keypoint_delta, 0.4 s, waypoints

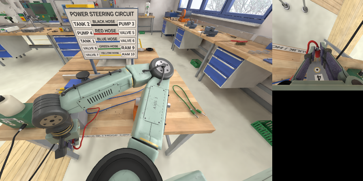R -280 448 129, -21 98 -4, -91 -21 -35, 15. Base. Head -16 44. Camera 499, 0 69 72, 100 0 0

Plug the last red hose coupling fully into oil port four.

R498498505492499501504502507 B500500500
